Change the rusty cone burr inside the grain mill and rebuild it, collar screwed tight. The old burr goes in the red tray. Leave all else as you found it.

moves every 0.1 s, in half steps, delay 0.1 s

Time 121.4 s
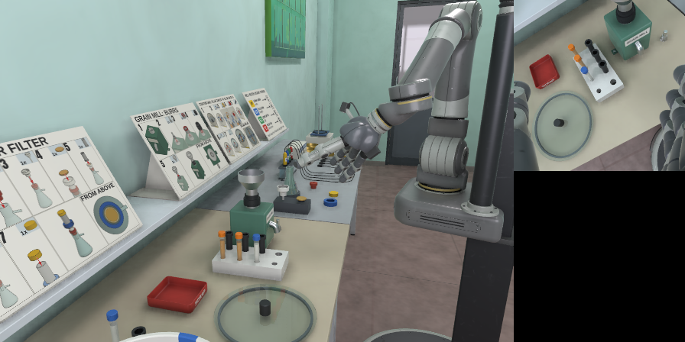C516 R543566490436567538570529565152t500408676i530590678m500590678r470590678e645473529

hold
R500496500
R500484500e500486500
R500470500e500468500
R500458500e500460500
R501450502e502460503
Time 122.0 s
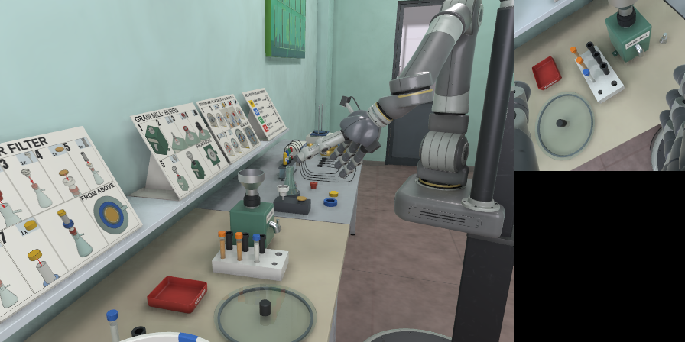C516 R543561489436567538570529565152t500408676i530590678m500590678r470590678e645470530

R501452502e502460503
R500458500e500460500
R500462500e499460498
R500460500e500460500
R500460500e499460498
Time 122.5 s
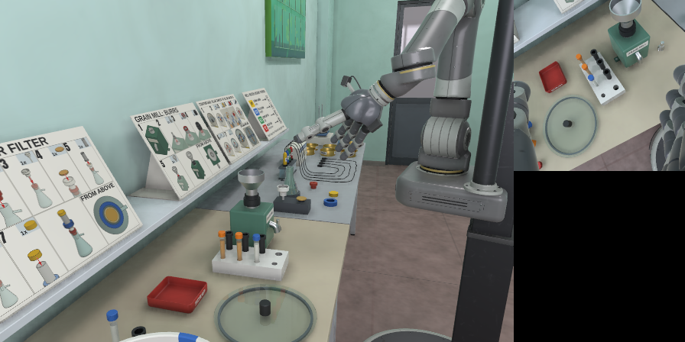C516 R543548490436567538570529565152t500408676i530590678m500590678r470590678e645458530

R500462500e499460498
R500464500e499460498
R500462500e500460500
R501462502e499460498
R500472500e497460495
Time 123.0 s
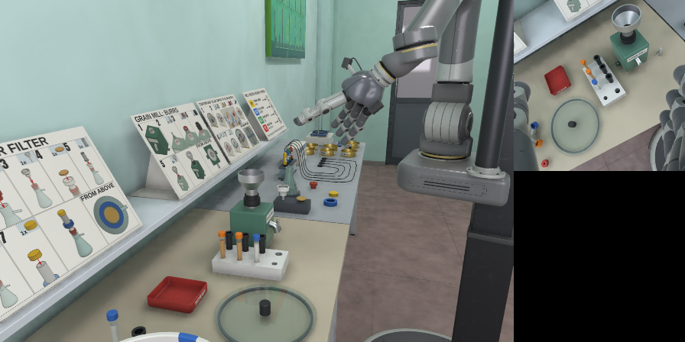C516 R543537490436567538570529565152t500408676i530590678m500590678r470590678e645447530

R500486500e495476496
hold
hold
hold
hold
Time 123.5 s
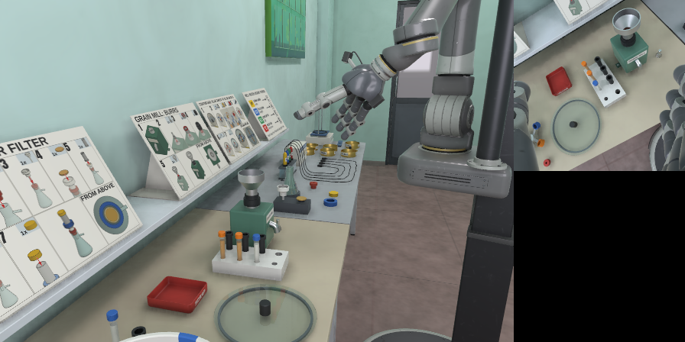C516 R543534490436567538570529565152t500408676i530590678m500590678r470590678e645442529

hold
R500500500i500504499r500504499
Ri500514494r500514494
Ri500522488r500522488
Ri500520488r500520488
Ri500516489r500516489
Ri500514489r500514489
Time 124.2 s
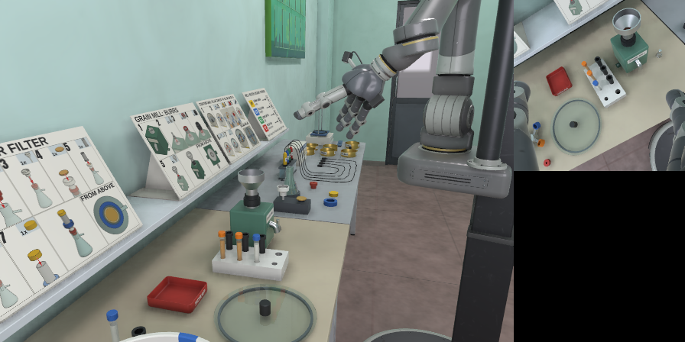C516 R543535490436567538570529565152t500407676i530610668m500590678r470610668e645442529

Ri500510492r500510492
hold
Rt500502500m500499500
R494498506486516500500t500510500m500490500
R487498516464538500500t500512500m500488500
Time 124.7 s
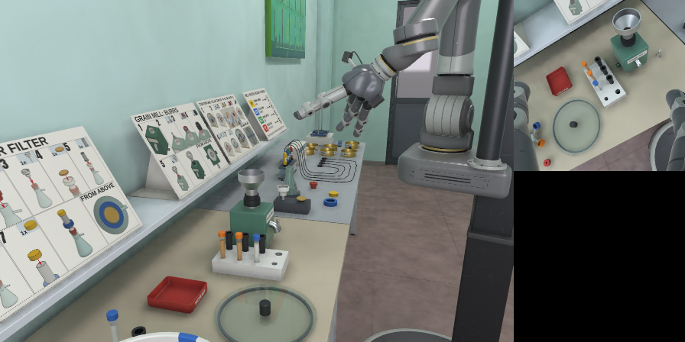C516 R543535490436567538570529565152t500408676i530625657m500590678r470625657e645442529

R481498522450552500500t500511499m500489499
R479498526445558500500t500509499m500490499
R479498526443562501500t500507500m500489500
R478500529442566502500t500506500m500490500
R478500531439570502500t500507500m500495500
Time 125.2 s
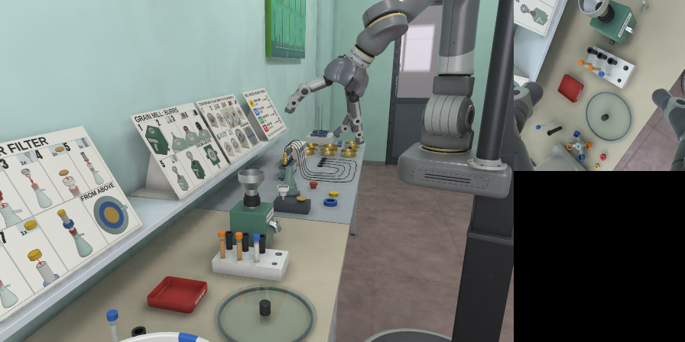C516 R539535495454583530588547506124t500424676i530624657m500571678r470625657e644442530

R476502533437572503500t500507500m500496500
R475504535437576506500t500500501m500493501
R475506535437578506500t500497500m500499500
R476508537437580506500t500503500
R476508537435584507500t500505499
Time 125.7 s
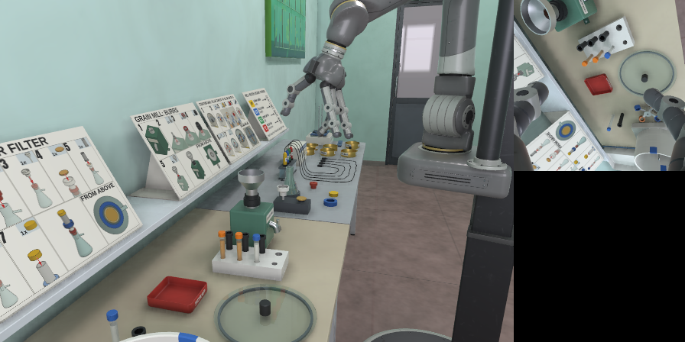C516 R532536503464593505559527424111t500428677i530624657m500562679r470624657e645442533

R476510537435584507500t500509500i500499501m500488500r500499501
R478514539436584504500t500501499i500499500m500501500r500499500
R476516537436586504500t500501500i500500499m500502500r500500499
R475518535438586505500i500502498m500506500r500502498
R478520536440586504500i500503497r500503497
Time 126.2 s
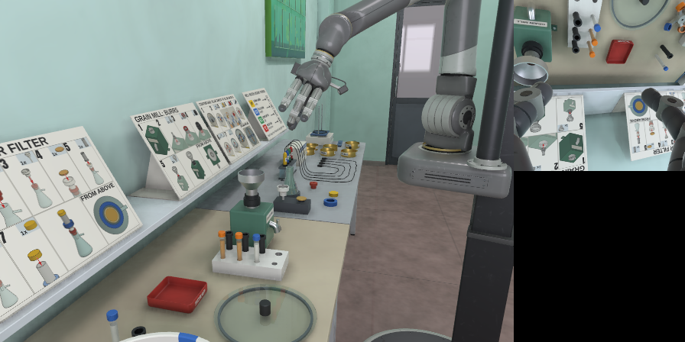C516 R525538512455588483488475404103t500434676i530622659m500560678r470622659e648442535

R478522536440584504500i500503497r500503497
R477522534443582504500i500505496r500505496
R477524534446582502500i500503497r500503497
R478526531446580502500
R477526530448578501500i500505496r500505496
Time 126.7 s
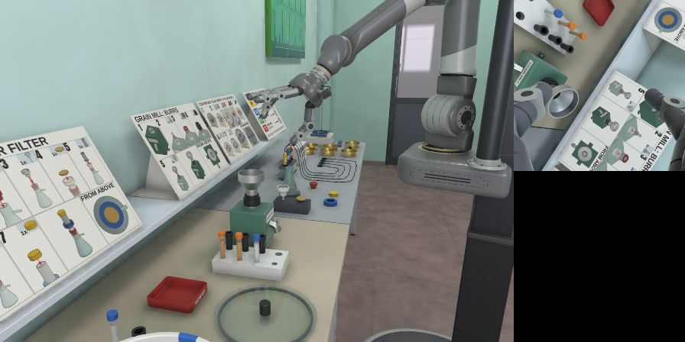C516 R517544523435574482429433479107t500434676i530621660m500564678r470621660e646442535

R478526529452572500500i500503497r500503497
R478522524458566501500
R481522522461562499500i500505496r500505496
R483520521466558499500i500503497r500503497
R483520521468554499500
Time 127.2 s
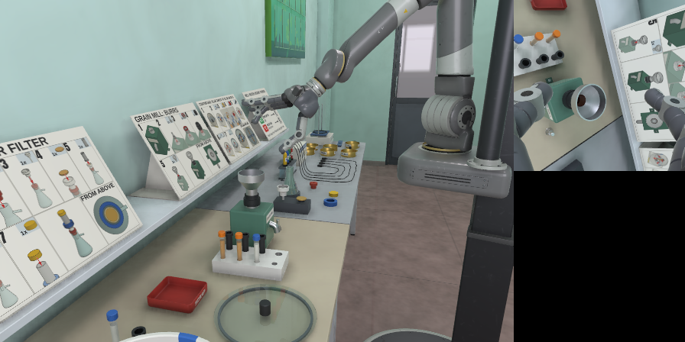C516 R510550532428569497442442558107t500434676i530620661m500564678r470620661e638442532

R482518519471550500500i500505496r500505496
R482516517473548499500i500503497r500503497
R483518518472550497500
R481518522469554496500i500505496r500505496
R478522524467562498500i500505496r500503497
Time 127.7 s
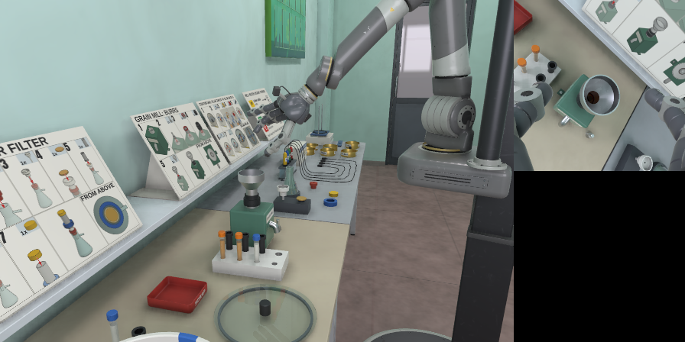C516 R505556538431572512480465592107t500434676i530619662m500564678r470619662e629443527

R478522524467562498500e451512477
R478520522469556496500i500503497r500505496
R482518519472552497500r500505496
R484518520477544498500
R491510508487524499500r500503497
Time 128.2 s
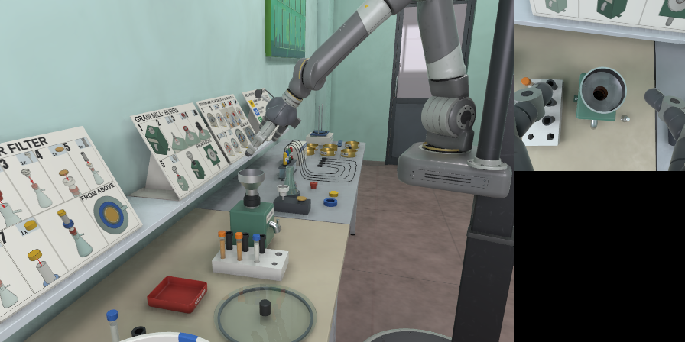C516 R499562544444579524534495594107t500434676i530624658m500564678r470621660e616447523

hold
R503498501500500500500
hold
R498504501
R496518505
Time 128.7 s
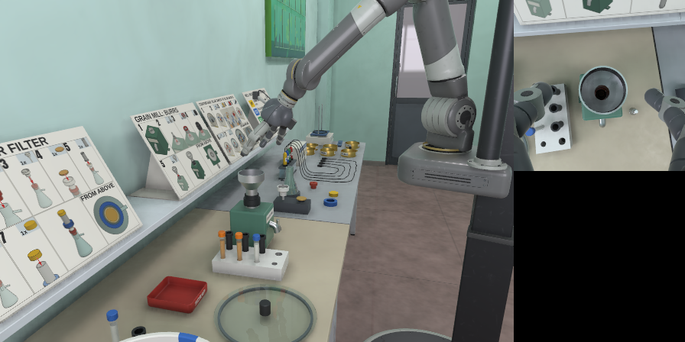C516 R498563546448581526544500590107t500434676i530625657m500564678r470624657e613447523

R493536512500502500500
R491556515501504502500
R489570517t500505500m500496500
R492570513
R497560509501502502500m500496500
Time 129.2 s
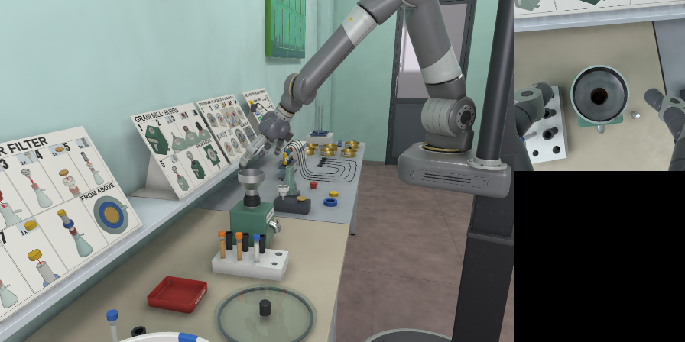C516 R496575549448581527546500589106t500434676i530625657m500564678r470624657e604452518

R499544503m500496500
R500530500t500502500m500496500
R501522502500500500500m500495500
R501514502t500503500m500495500
R500506500t500503500m500495500
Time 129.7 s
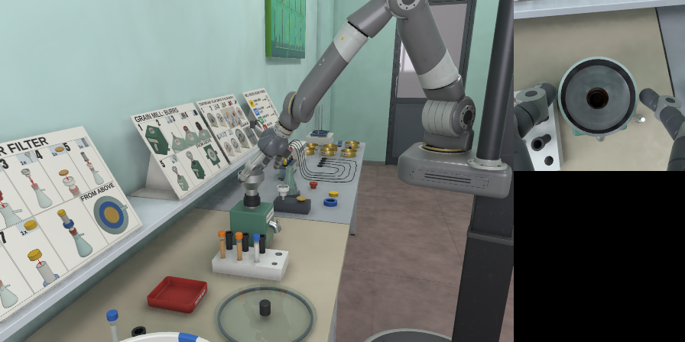C516 R495587550448581528546500589095t500439676i530625657m500557678r470624657e595458510

Rt500504500m500495500
Rm500495500
Rt500503500m500495500
Rt500503500m500501500
Ri500499501m500494500r500499501
R500498500t500508500i500493506m500485499r500493506
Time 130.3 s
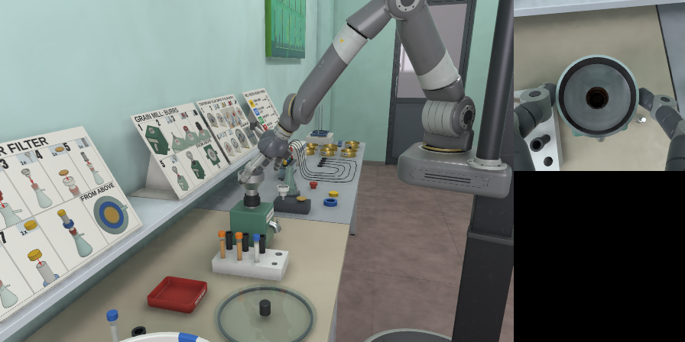C516 R495588550448581528546500589086t500442676i530625657m500552678r470624657e594459509

R500488500t500514499m500475496
R500478500i500492506r500492506
R501474502t500517499i500492506m500476496r500492506
R501476502i500492506r500492506
R495482515500502500500i500492505r500492505
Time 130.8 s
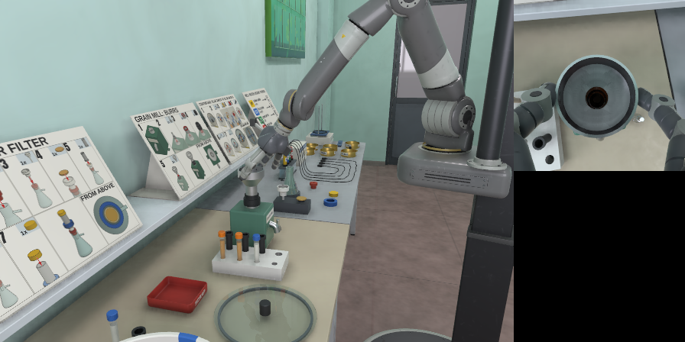C516 R495584550448581528546500589082t500443676i530615664m500549678r470615665e597456512

R491490530500504500500i500492505r500492505e496500519
R483494554500508500500i500492505r500492505e485504529
R478500572500508500500i500492505r500492505e474510541
R477516578498508501500i500492505r500492504e465518542
R478534572498510501500e454528532
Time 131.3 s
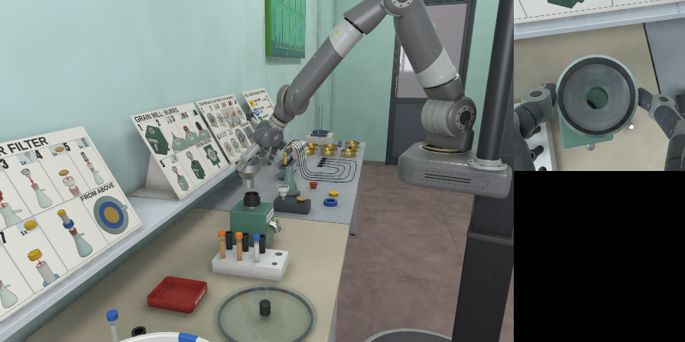C516 R492582561449581530551499586082t500443676i530603672m500549678r470603673e594457520

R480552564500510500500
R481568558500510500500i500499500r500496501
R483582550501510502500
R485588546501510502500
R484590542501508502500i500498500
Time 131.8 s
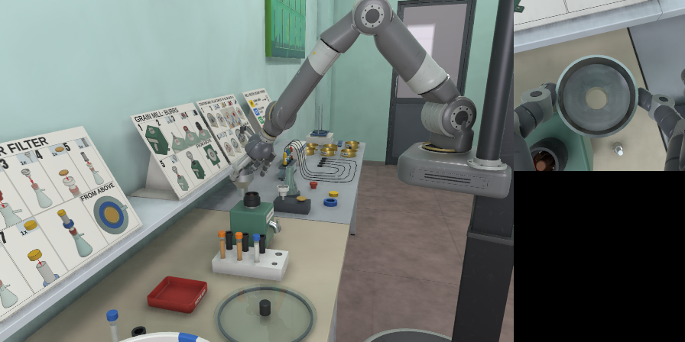C516 R486598579453581535559500581082t500443676i530597675m500549678r470595676e578469525

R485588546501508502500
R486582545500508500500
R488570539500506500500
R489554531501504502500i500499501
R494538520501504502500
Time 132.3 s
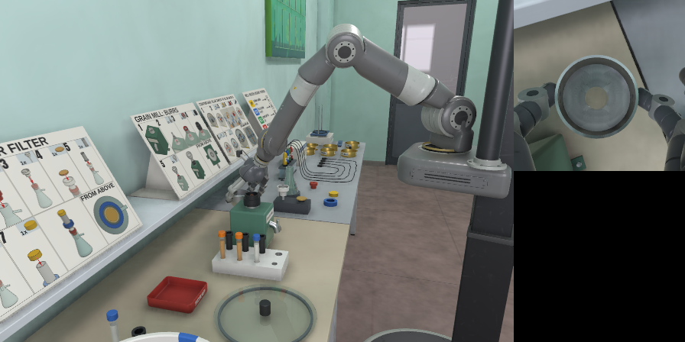C516 R482622591456581538565500576082t500443676i530595676m500549678r470594676e562489525

R498524508
R503530501t500510499i500501500m500485498r500501500
R502538499t500501500i500509495m500497500r500509496
R501540497t500489501i500522487m500516503r500522488
Rt500482501i500522486m500526502r500522487
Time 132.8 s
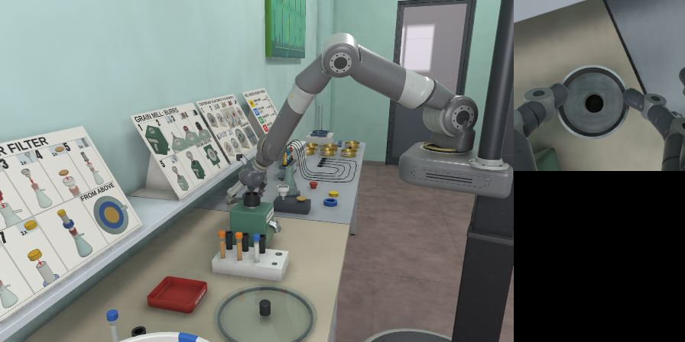C516 R481625595454580539566502575062t500452675i530597675m500538676r470596675e559495525

Rt500479501i500516489m500529502r500516489
Rt500486499i500512491r500512490
Rt500491499m500505500
R503496498t500499500
Rt500502500m500499500
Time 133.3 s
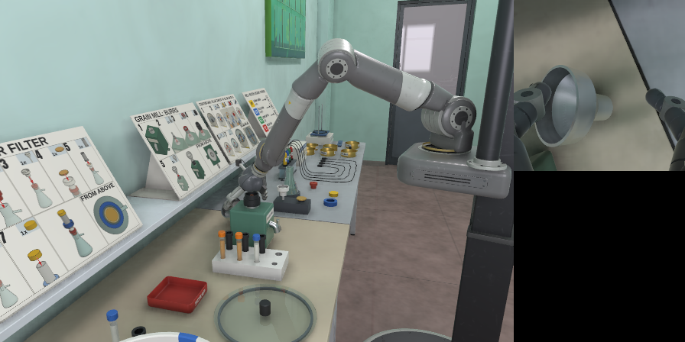C516 R481630594456581539566500575111t500431676i530623658m500566678r470623658e557498524

Rt500504500
Rt500502500
hold
hold
hold
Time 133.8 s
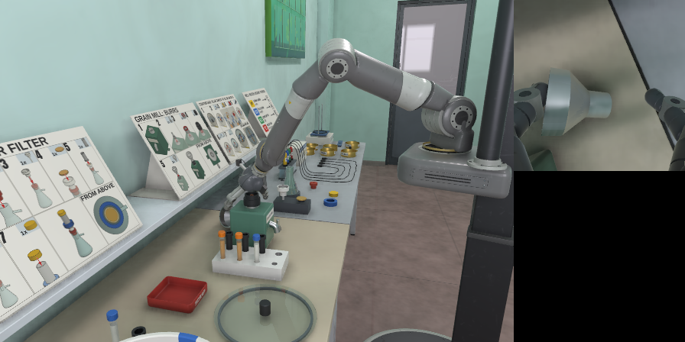C516 R481630594456581539566500575108t500433676i530625657m500564678r470624657e557498524

hold
hold
R496484498501494502500
R492468496501486502500
R495464496502478503500e513470513
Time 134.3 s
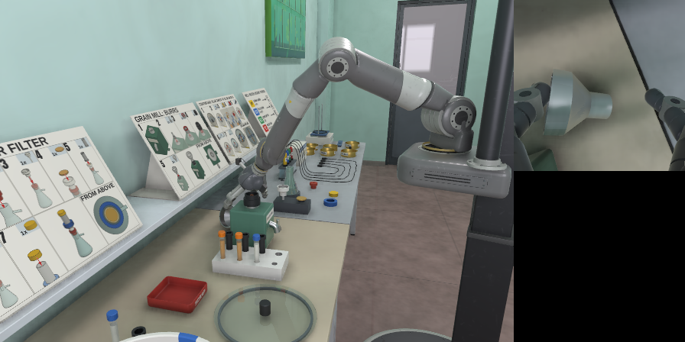C516 R480627594454580538564500577108t500433676i530625657m500564678r470624657e558497524

R499470503503470505500e512476511
R502476506503466505500
R506486506503466505500
R507492507502466506500
R509500506500466507500
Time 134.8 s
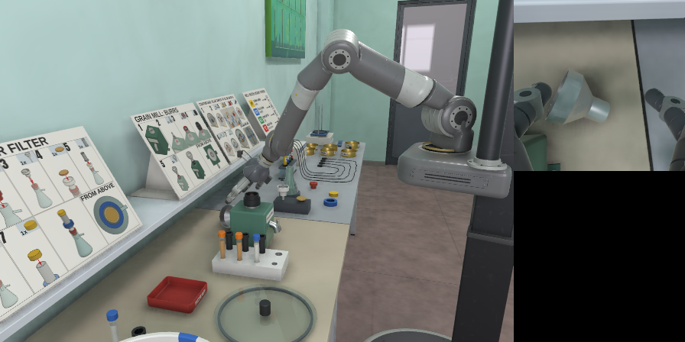C516 R480621594441577525538499592108t500433676i530625657m500564678r470624657e560492527

R507502507500466507500
R509506506500466507500
R510510508500466507500
R512514507499466506500
R509514506499466506500
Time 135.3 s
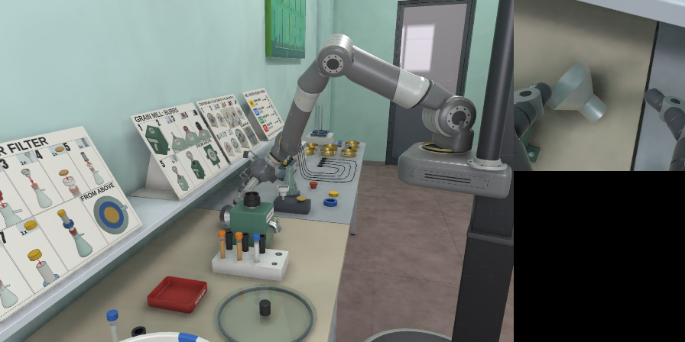C516 R482622595432573504506499600108t500433676i530625657m500564678r470624657e559494536

R507514507497466507500
R507516507497466507500
R507516507497464507500
R506518506497464507500
R504518507497466507500t500503500m500496500
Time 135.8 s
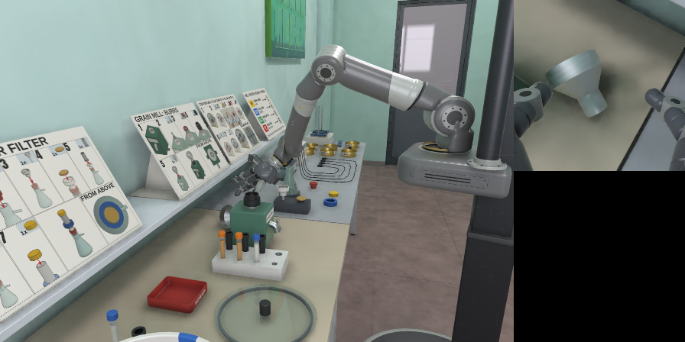C516 R484626596430569480473500596108t500433676i530625657m500565678r470624657e558501552

R502518503496466505500t500504500
R502516503496466505500t500504500m500496500
R499516503496466505500i500499501m500495500r500499501
R497514502496466505500t500501500i500500499m500499500r500501500
R491512501496466505500t500503500i500499501m500493500r500499501
